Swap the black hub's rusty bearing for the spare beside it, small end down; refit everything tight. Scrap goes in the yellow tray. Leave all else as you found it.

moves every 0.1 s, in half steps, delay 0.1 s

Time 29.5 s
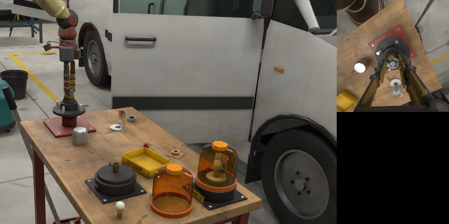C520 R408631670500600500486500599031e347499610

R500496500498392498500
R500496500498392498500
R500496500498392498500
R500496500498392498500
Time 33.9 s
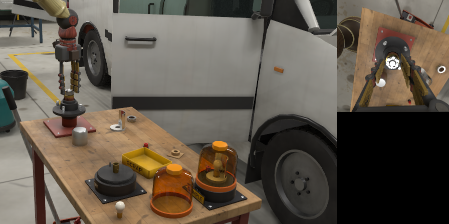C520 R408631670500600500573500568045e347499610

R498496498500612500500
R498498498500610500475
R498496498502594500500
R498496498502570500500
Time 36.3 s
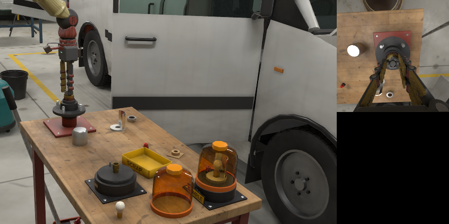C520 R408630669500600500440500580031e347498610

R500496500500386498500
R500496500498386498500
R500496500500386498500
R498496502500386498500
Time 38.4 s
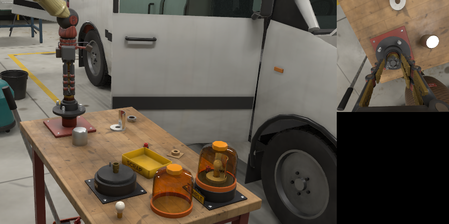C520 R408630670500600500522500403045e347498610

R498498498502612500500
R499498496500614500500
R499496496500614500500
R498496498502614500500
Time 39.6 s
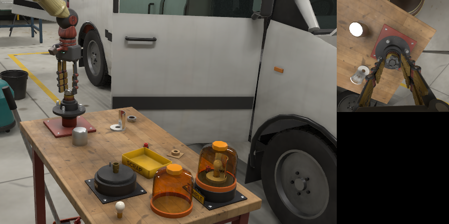C520 R408630670500600500418500558045e347498610

R498496498500612500500
R498498498502614500500
R498496498502614500500
R499496496502614500500
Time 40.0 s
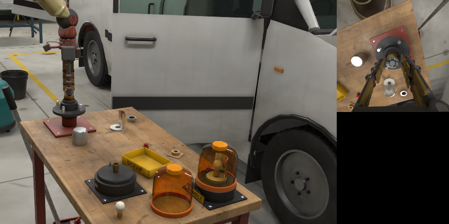C520 R408630670500600500488500599045e347498610

R498496498502614500500
R498498498500614500500
R498496498500614500500
R498496498502614500500
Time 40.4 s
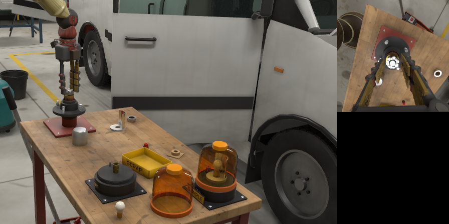C520 R408630670500600500565500576045e347498610

R498496498502614500500
R499498496502610500475
R498496498500592500500
R498496498500570500500
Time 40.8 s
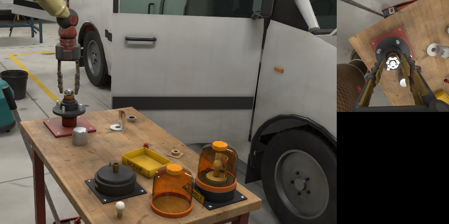C520 R408630670500600500600500503045e347498610

R498496498500538500500
R498498498500514500500
hold
R498496498
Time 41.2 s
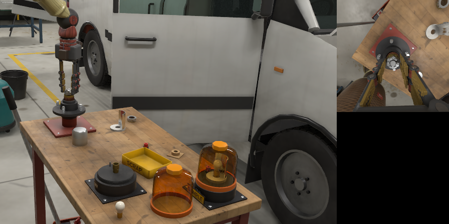C520 R408630670500600500596500470035e347498610

hold
hold
R496496497502452500500
R496496497500406500500
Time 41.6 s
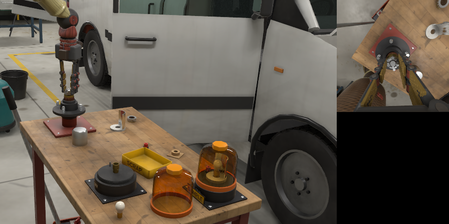C520 R408630670500600500595500470031e347498610

R498496498500388500500
R498496498500388500500
R498496498500386500500
R498496498500386500500
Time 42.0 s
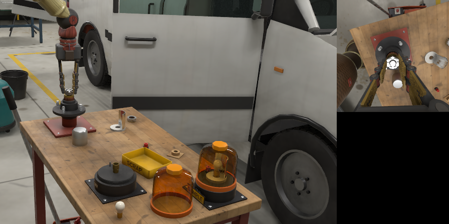C520 R408630670500600500590500543031e347498610

R498496498500386500500
R500496498500386500500
R500496498500386498500
R500496498500386498500
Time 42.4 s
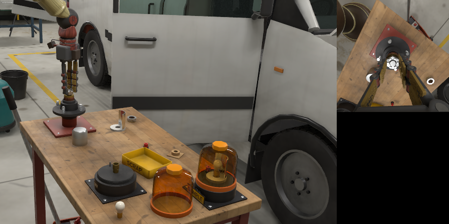C520 R408630670500600500529500596031e347498610

R500496498498386498500
R500496500498386498500
R500496500500386498500
R500496500498386498500
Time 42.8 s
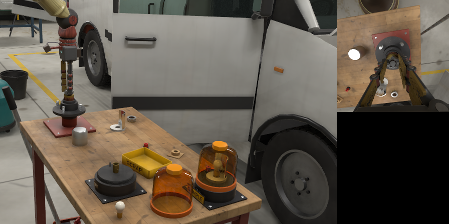C520 R408630669500600500449500586031e347498610

R500496500498386498500
R500496500500386498500
R500496500500386498500
R498496502500386498500
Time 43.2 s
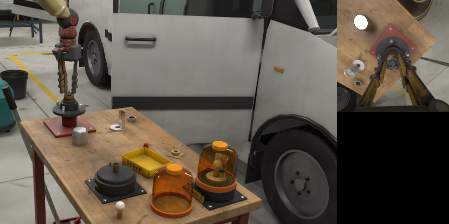C520 R408630669499600500402499520031e347498610

R498496502500386498500
R498496502500386498500
R498496502500386498500
R498496500500386498500
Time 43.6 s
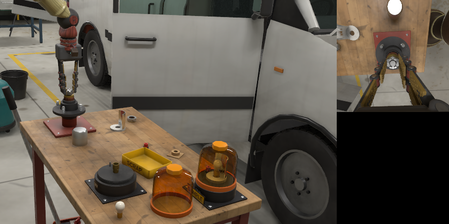C520 R408630669499600500420499440031e347498610

R496496499500386498500
R496496499500390498514
R496496499500406498500
R496496499500430498500
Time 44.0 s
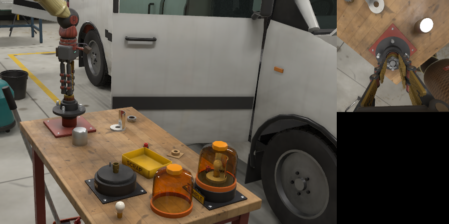C520 R408630670500600500489500401031e347498610

R496496499500460498500
hold
hold
hold
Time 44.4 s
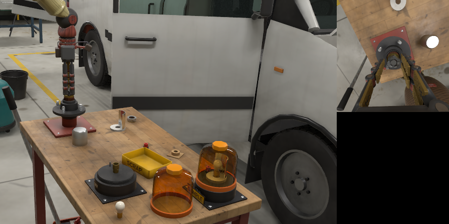C520 R408630670501600500523500403045e347498610

hold
hold
hold
R498496498502546500500
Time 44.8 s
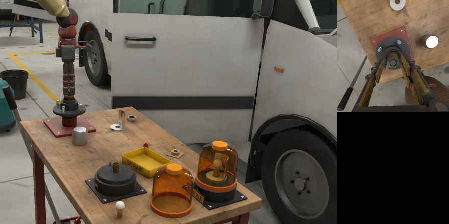C520 R408630670501600500523500403045e347498610

R498496498502592500500
R499496496502612500500
R499496496500614500500
R498496498500614500500
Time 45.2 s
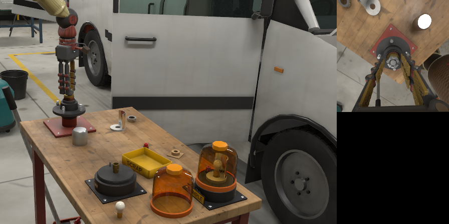C520 R408630670500600500460500408045e347498610

R498498498502614500500
R498498498502614500500
R499496496502614500500
R498496498502614500500
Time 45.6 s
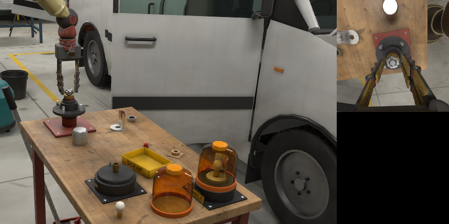C520 R408630670500600500405500468045e347498610

R498496498502614500500
R498496498500614502500
R498496498500614502500
R500498498502614500500
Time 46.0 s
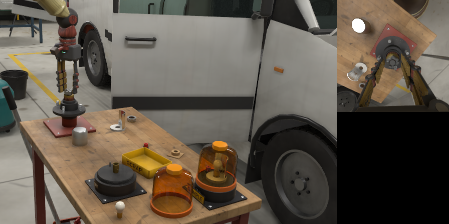C520 R408630670500600500413500549045e347498610

R498498498502614500500
R499496496500614500500
R499496496500614500500
R498496498502612500500
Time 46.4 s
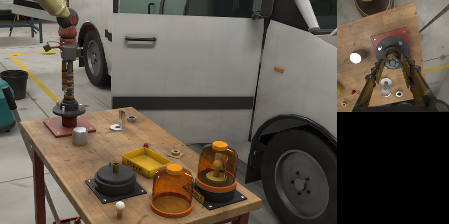C520 R408630670500600500478500598045e347498610

R498496498502612500500
R498496498500614500500
R498496498500614500500
R498496498502614500500
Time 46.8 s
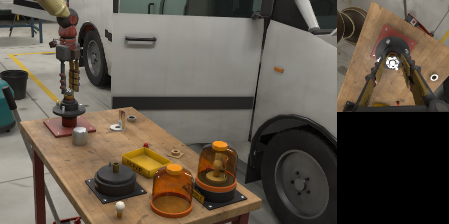C520 R408630670500600500557500582045e347498610

R498496498502614500500
R499498496500614500500
R498498498500610500475
R498496498502592500500
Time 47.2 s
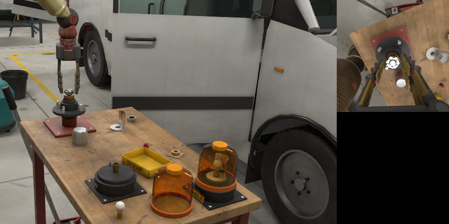C520 R408630670500600500599500513045e347498610

R498496498502570500500
R498496498500540500500
hold
R498496498
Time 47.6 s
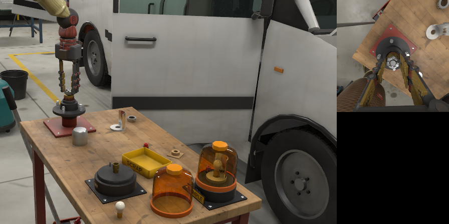C520 R408630670500600500596500470036e347498610

hold
hold
hold
R498496498500454500500
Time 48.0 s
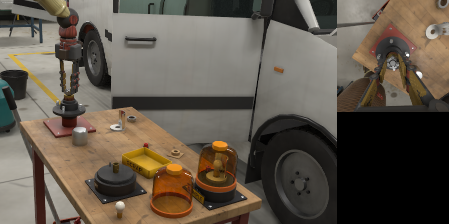C520 R408630670500600500596500471031e347498610

R498496498500408498500
R498496498500388498500
R498496498500386500500
R498496498500386500500
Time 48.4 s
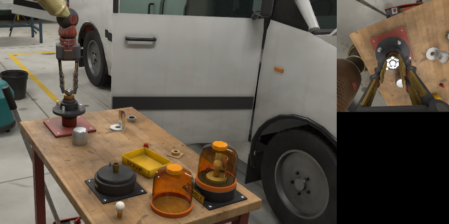C520 R408630670500600500594500533031e347498610

R498496498500386498500
R498496498500386498500
R498496498498386498500
R500496498498386498500
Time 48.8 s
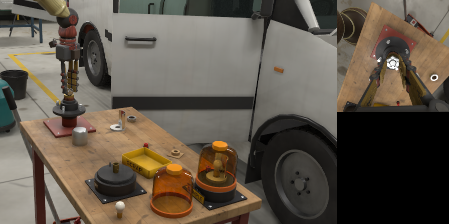C520 R408630670500600500539500592031e347498610

R500496498500386500500
R500496498500386500500
R500496500500386498500
R500496500500386498500e504508503
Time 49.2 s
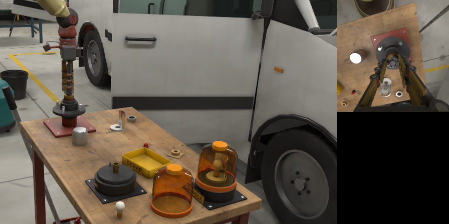C520 R408630670500600500458500591031e347498610

R500496500498386498500
R500496500498386498500
R500496500500386498500
R498496500500386498500
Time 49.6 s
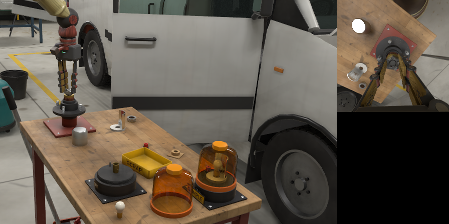C520 R408630669500600500405499530031e347498610

R498496500498386498500
R498496500500386498500
R498496500500386498500
R498496500500386498500
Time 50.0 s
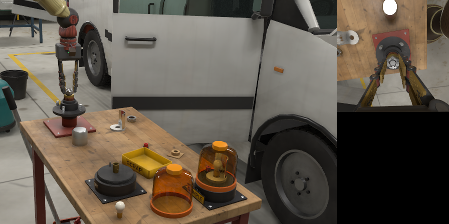C520 R408630669500600500414500449031e347498610

R498496500500386498500
R496496499500386498500
R496496499500390498514
R496496499500406498500
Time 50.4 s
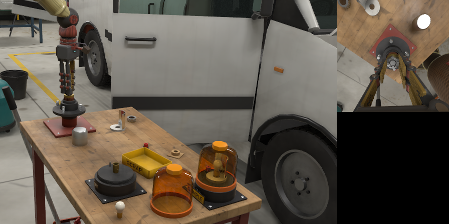C520 R408630670500600500480500402031e347498610

R496496499500430500500
R496496499500460500500
hold
hold
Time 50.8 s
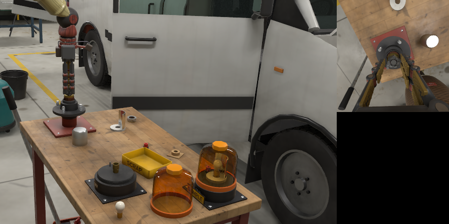C520 R408629670500600500523500403045e347498610

hold
hold
hold
R498498498500546500500
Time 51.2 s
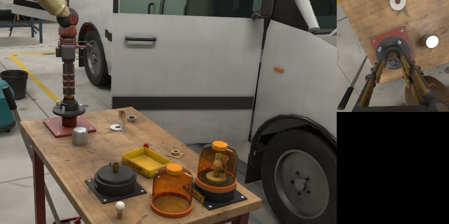C520 R408629670500600500522500403045e347498610

R498498498500592500500
R498496498502612500500
R499496496502614498500
R499496496500614500500
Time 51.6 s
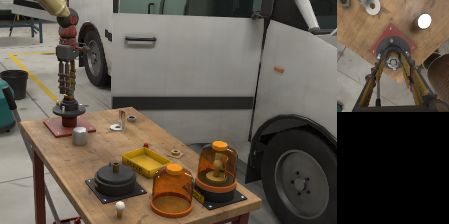C520 R408630670500600500460500408045e347498610

R498496498500614500500
R500496500500614500500
R498498498502614500500
R499496496502614500500
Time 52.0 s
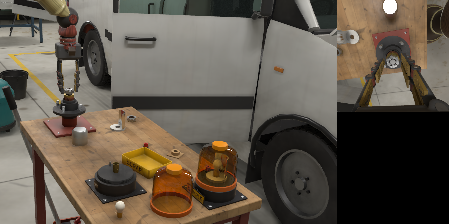C520 R408630670500600500405500468045e347498610

R499496496500614500500
R498496498500614500500
R498498498502614500500
R498498498502614500500
